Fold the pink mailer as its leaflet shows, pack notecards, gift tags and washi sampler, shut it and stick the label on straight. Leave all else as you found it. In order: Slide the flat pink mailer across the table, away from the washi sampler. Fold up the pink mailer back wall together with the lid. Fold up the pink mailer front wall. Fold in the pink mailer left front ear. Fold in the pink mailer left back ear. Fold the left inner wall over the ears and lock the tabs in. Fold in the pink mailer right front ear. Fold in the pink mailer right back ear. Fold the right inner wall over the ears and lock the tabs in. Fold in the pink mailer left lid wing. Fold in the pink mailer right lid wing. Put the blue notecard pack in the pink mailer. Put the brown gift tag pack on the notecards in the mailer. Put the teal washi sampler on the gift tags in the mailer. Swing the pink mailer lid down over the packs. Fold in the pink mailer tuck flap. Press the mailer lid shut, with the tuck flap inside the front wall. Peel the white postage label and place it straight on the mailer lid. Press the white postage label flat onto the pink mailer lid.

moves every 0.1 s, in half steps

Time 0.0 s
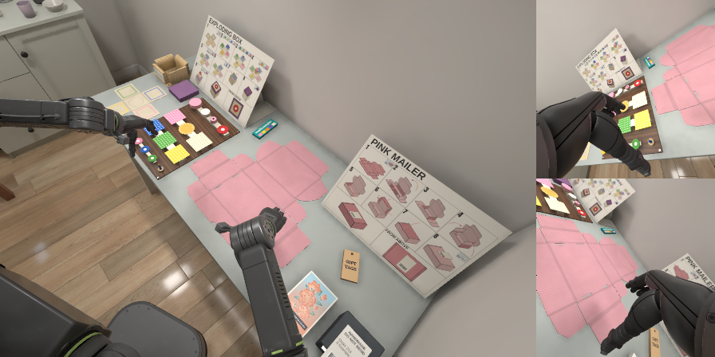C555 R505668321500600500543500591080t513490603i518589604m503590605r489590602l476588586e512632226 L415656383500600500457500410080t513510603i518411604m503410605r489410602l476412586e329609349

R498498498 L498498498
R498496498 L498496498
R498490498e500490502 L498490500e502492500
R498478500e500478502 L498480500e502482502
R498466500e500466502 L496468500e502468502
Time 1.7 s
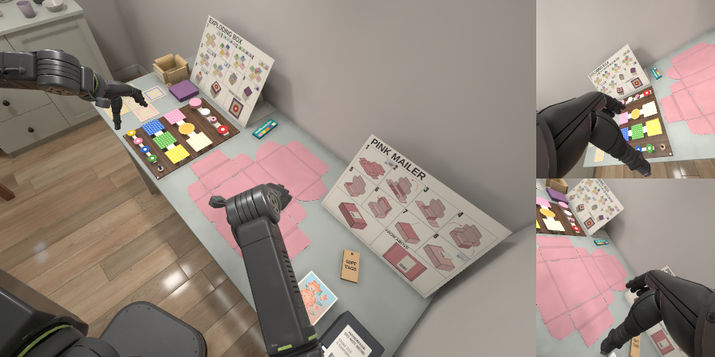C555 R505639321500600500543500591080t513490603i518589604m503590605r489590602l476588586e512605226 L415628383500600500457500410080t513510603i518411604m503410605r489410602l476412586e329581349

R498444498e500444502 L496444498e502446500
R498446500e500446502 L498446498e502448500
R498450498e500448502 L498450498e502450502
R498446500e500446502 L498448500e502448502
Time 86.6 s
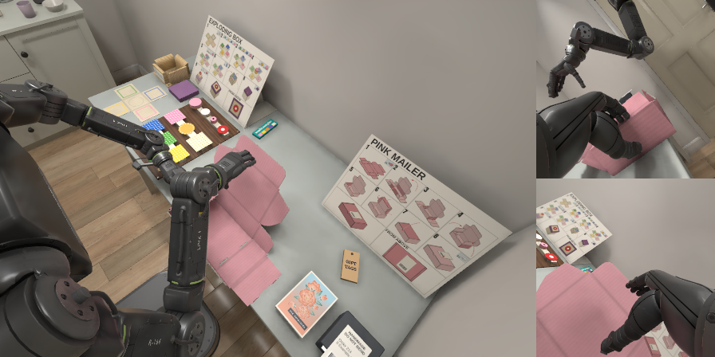C555 R486653360522592531551462577080t513490603i518589604m503590606r490590602l477585587e462657262 L437696363536580452445559559041t513488605i517434606m503433605r490433602l477431592e356629391

R580496591502502498500e590456568
R570530573e592456536
R553562547e570466508
R523578514e529490484
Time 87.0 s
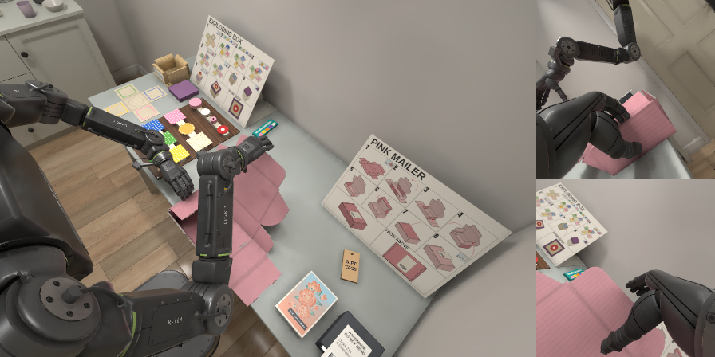C555 R497656374523592531551461576080t513490603i518589604m503590606r490590602l477586587e476650271 L437696363536580452445559559042t513488605i518434606m504433605r490433602l477431592e355629391

R491572485e496510466 Lm500525494
R460540461e471524456
R441502444e461526451
R430482433498500502500i501488505e461526451
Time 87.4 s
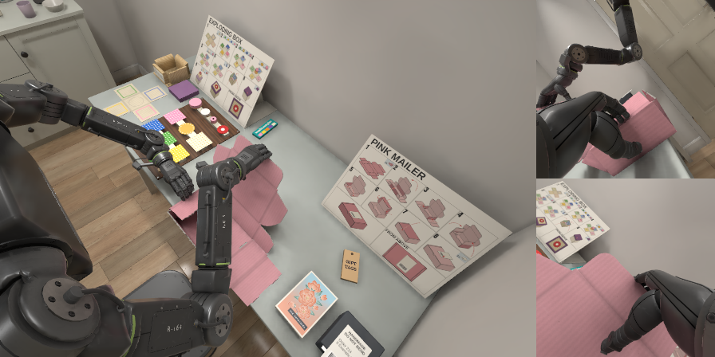C555 R494661370524591533551459575080t513490603i517602598m503590606r490590602l477589585e474652265 L437696363536580452445559559042t513488605i517433606m503433605r490433602l477431592e356629391

R426476431i501483508e465522452 Li500501500
R430480435i501481508
R438484442i501481507
R443488446i501482506 Lm501524494
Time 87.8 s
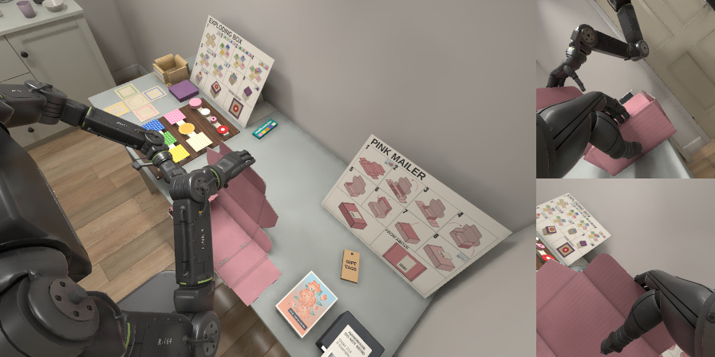C555 R482656359524591534552459575080t513490603i518592603m503590606r490590602l477587586e469655258 L437696363536580452445560559041t513488605i517433606m503434605r490433602l477431592e356629391

R445492448i501486504e450518467
R458498461i500489503e448516475
Ri500496501
R493498492i500503499 Lm500519496
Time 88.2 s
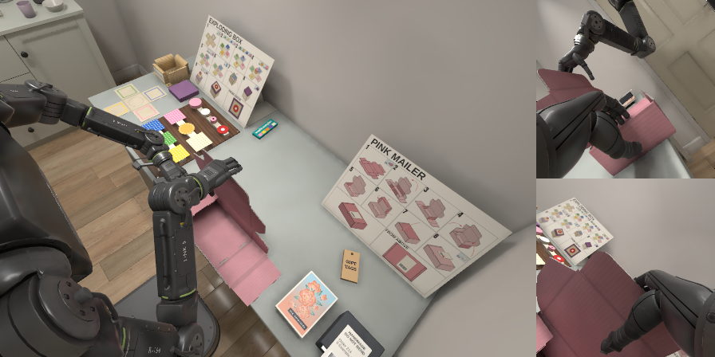C555 R475654352523592532552460576080t513490603i518578607m503590606r490590602l477587586e461658253 L437696363536580453445559559039t513488605i517433606m503438604r490433602l477431592e355629391

R500500498i500506498 Lm501518497
Ri499508498 Lm501517498
Ri499508498
Lm500516498
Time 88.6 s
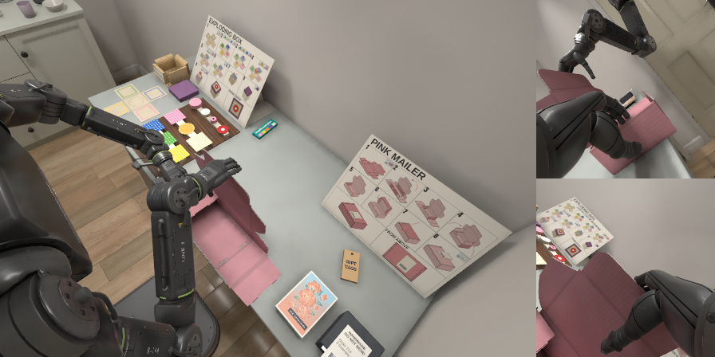C555 R475654351523592532552461576080t513490603i518586605m503590606r490590602l477587586e461658253 L437696363536580453445559559040t513488605i517433606m504437604r490433602l477431592e355628391

Ri500503499 Lm500516498
R504502500 Lm500515498
hold
Lm500514499
Lm500513499
hold
Lm499512499
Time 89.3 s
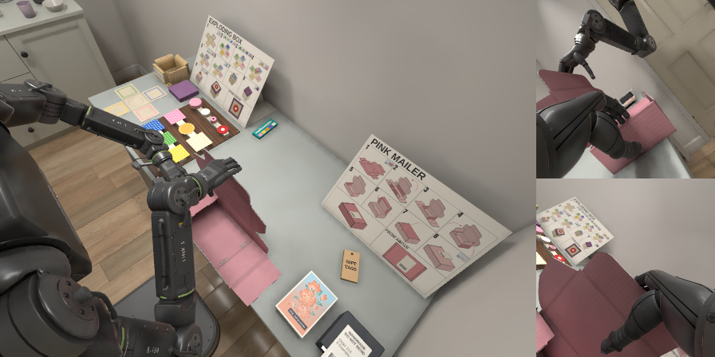C555 R475654352523592532552461576080t512490603i518589604m503590606r490590602l477587586e461658253 L437696363536580453445559559040t513488605i517433606m503436605r490433602l477431592e355628391

hold
Lm499512499
Lm500511499
hold
Lm500510500
Lm500510500
hold
Lm500510500
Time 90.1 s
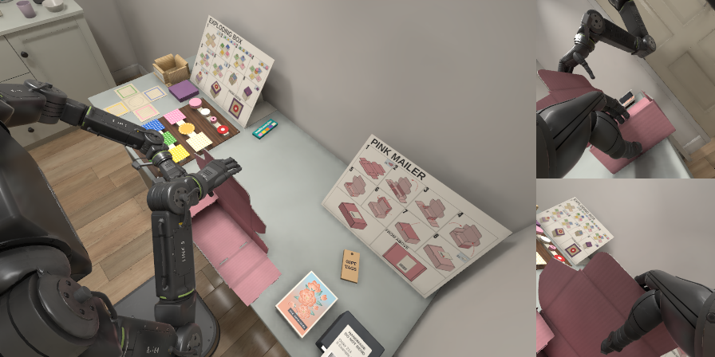C555 R475654352523592532552461576080t512490603i518589604m503590606r490590602l477587586e461658253 L437697363536580453445559559041t513488605i517433606m503435605r490433602l477431592e355628391

Lm500510500
Lm500510500
Lm499510500
hold
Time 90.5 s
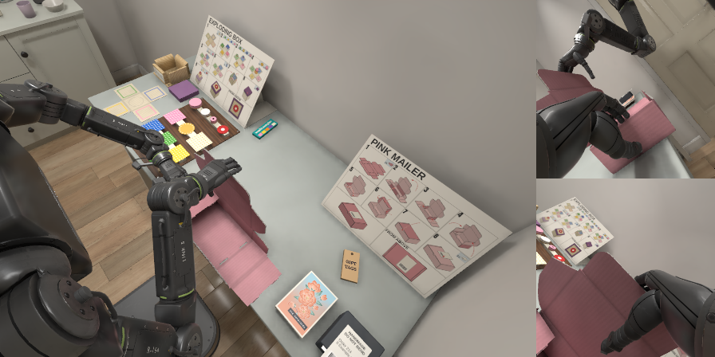C555 R475654352523592532552461576080t512490603i518589604m503590606r490590602l477587586e461658253 L437697363536581453445559559042t513488605i517433606m504433606r490433602l477431592e355629391

hold
Li500502499
Lm500511499
hold
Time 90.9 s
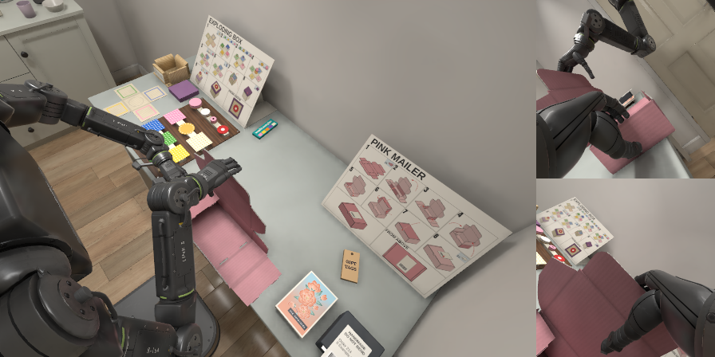C555 R475654352523592532552461576080t512490603i518589604m503590606r490590602l477587586e461658253 L437697363536581453445559559042t513488605i518433605m503433606r490433602l477431592e356629391

hold
Lm500512498
Li500502500
hold
hold
Li500503501
hold
Lm500513499
hold
hold
Li500504499m500513498
hold
hold
Lm500513498
hold
hold
hold
hold
Lm500513499
hold
hold
Lm500514498
Li500503500
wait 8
R513500509 L500514498
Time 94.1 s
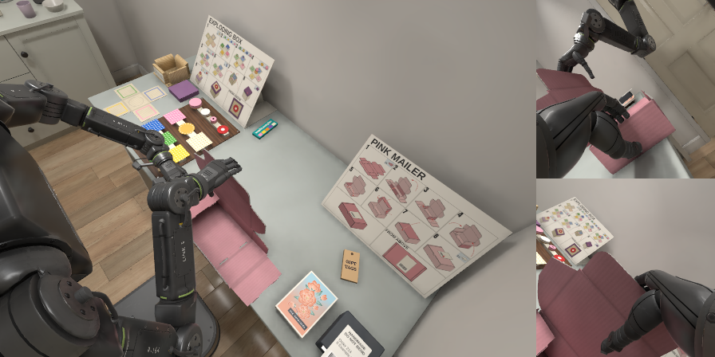C555 R475654352523592532552461576080t512490603i518589604m503590606r490590602l477587586e461658253 L437697363536581453445559559042t513488605i518434605m503433605r490433602l477431592e356629391

R525496520502500500500 L502514496m500515498
R536488530506500498500 L502512496
R540478535508498497500 L502512494
R532462526510488495500
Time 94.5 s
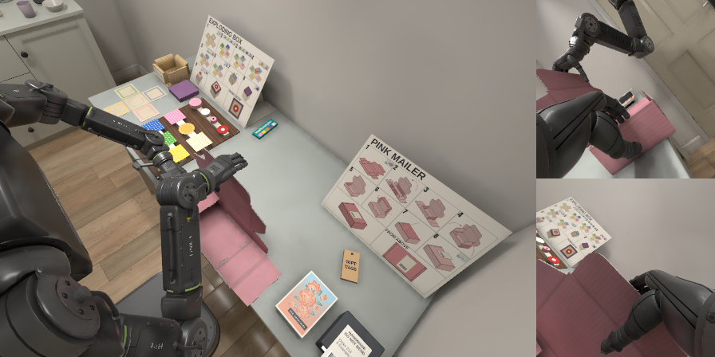C555 R480653356524591534551459575080t512490603i518589604m503590606r490590602l477587586e464657256 L437697363536581453444559559040t513488605i518435605m503434605r490433602l477431592e356629391

R517450513510474495500 L502514496
R491456487506464496500 Lm500513499
R466468462502460500500 Li500501501m500512499
R440486436496462502500
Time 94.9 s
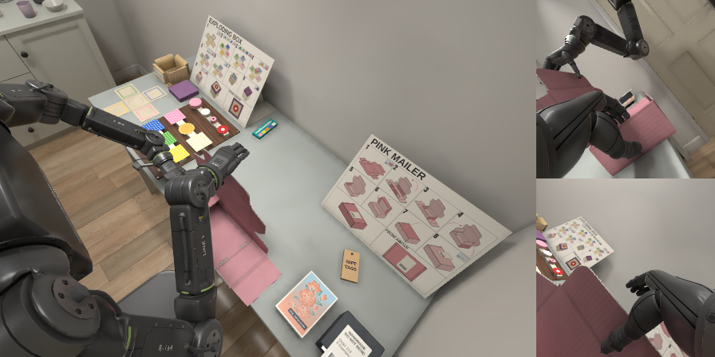C555 R479646356519589541537454581080t512490603i518589604m503590606r490590602l477587586e471654254 L438697363536581453444559559040t513488605i518435605m503434605r490433602l477431592e356629391

R421494421492464503500 L500514498
R425506423488462505500
R440516436484460505500 Li500501499m500512498
R463536452480456505500
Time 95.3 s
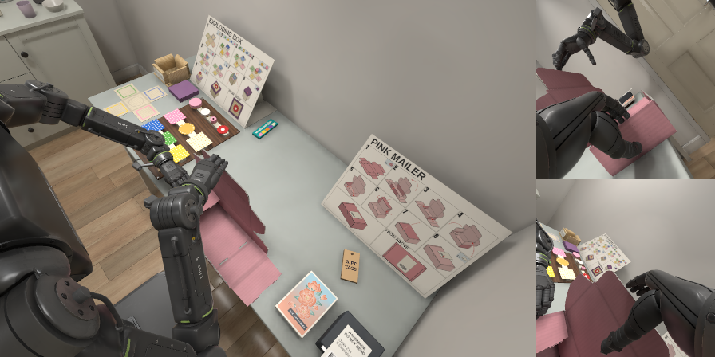C555 R467646344509591539519460589080t512490603i518589604m503590606r490590602l477587586e475652242 L438697362536581453444559559041t513488605i518434606m503434606r490433602l477431592e356629391

R480554465478456505500
R492568471478456505500
R498574476478456503500
R502576476480456501500
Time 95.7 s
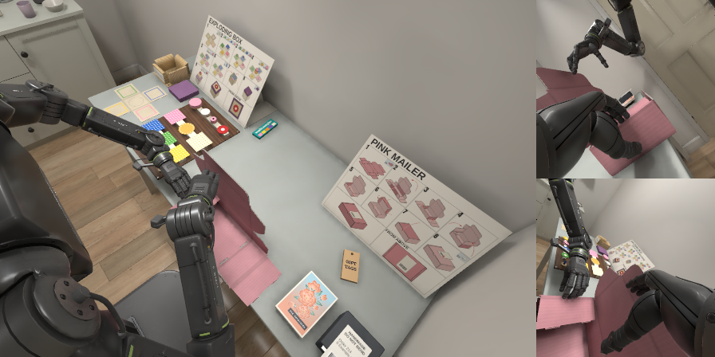C555 R464656338499596529496471596080t512490603i518589604m503590606r490590602l477587586e484645235 L438697362535581453444559559041t513488605i518434605m503434605r490433602l477431592e356629391

R506576476480454499500
R508578474482454499500 Lm500511498
R510580475484454497500
R516586475484454497500
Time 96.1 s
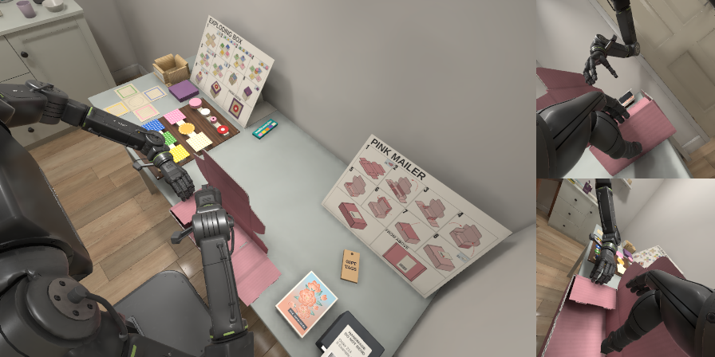C555 R465669334495598518470482594080t512490603i518589604m503590606r490590602l477587586e491639233 L438697362535581453444559559041t513488605i518434605m503434605r490433602l477431592e356629391

R521592479484454495500
R529602484484456493500
R533612488485458491500
R525622492487466491500
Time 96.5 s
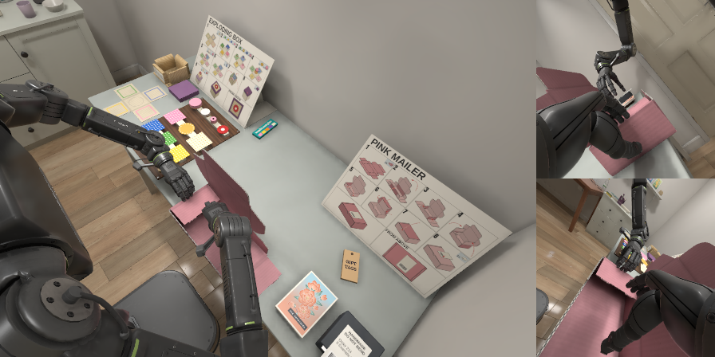C555 R469686330495600507446491584080t512490603i518589604m503590606r490590602l477587586e495636236 L438697362535581453444559559041t513488605i518434605m503434605r490433602l477431592e356629391

R514626493487474491500
R505610492 Lm500511499
R500586494
R498568498
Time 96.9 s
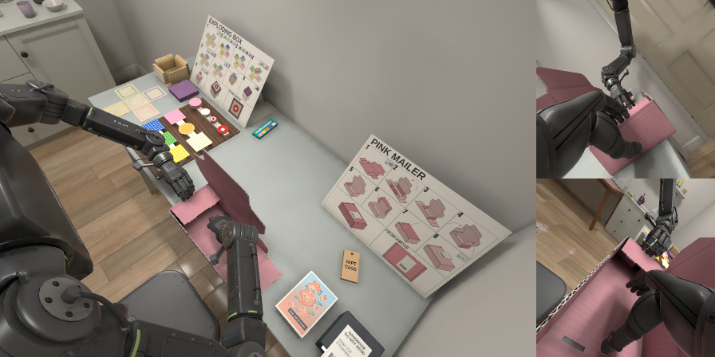C555 R471705329498600501437498577080t512490603i518589604m503590606r490590602l477587586e493640242 L438697362535581453444559559041t513488605i518434605m503434605r490433602l477431592e356629391

R498558498
R500540500
hold
hold
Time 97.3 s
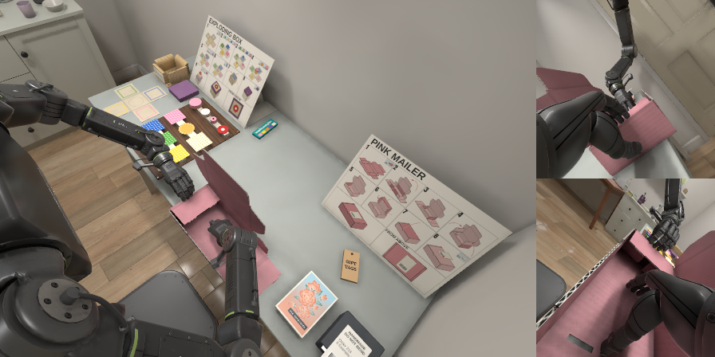C555 R471710329498600502437497577080t512489603i518589604m503590604r490590602l477587586e491642243 L438697362535581453444558559041t513488605i518434605m503434605r490433602l477431592e356629391

hold
Lm501511499
hold
Li500501501
hold
Rt500502501
Rt501503500m499501502
hold
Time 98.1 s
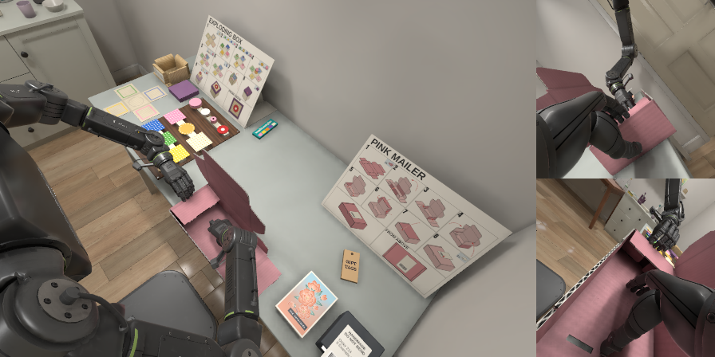C555 R471710330498600503437497577080t513488603i518589604m504589605r490590602l477587586e491642243 L438697363536581453444558559042t513488605i518433606m503433605r490433602l477431592e356629391

Rt501504500 Li500502499
Rt501505501
Rt501506502
Rt501506502m499500502
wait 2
Li499502500
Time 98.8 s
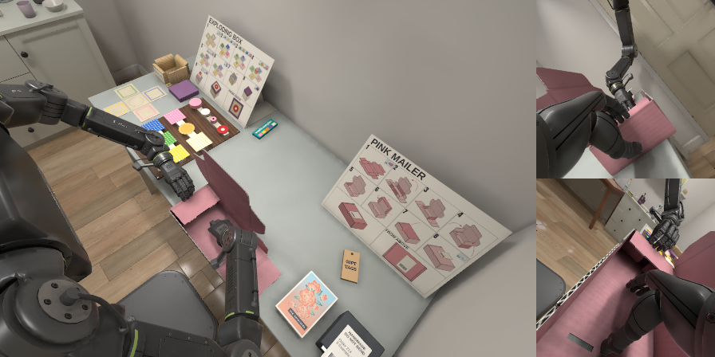C555 R471710329498600503436497577080t513489603i518589604m504590605r490590602l477587586e491642243 L438697362536581453444558559041t513488605i518434605m503434605r490433602l477431592e356629391

R500518498t501505501 L502510496
L504506494m500510499
L509504489
L513504487
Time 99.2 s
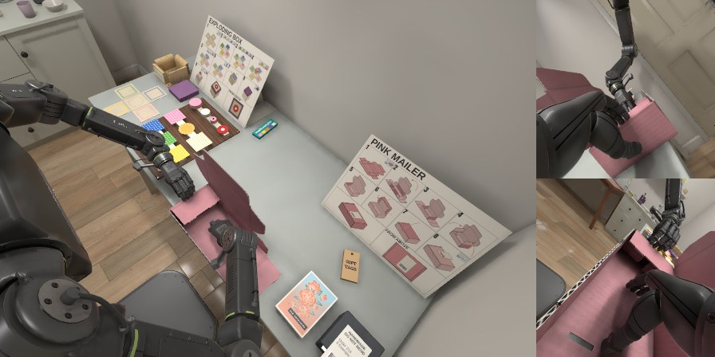C555 R471710329498600503436497577080t513490603i518589604m504591605r490590602l477587586e491642243 L439696362535581454444558559038t513488605i517435605m503438604r490433602l477431592e356629391

Rt500504500m499499501 L515504483504500504500i501499500m501506500
L517506481506500506500m501503501
L519512481509502515500i501498500m501499502
Rm498498501 L519518481512506525500m501495504
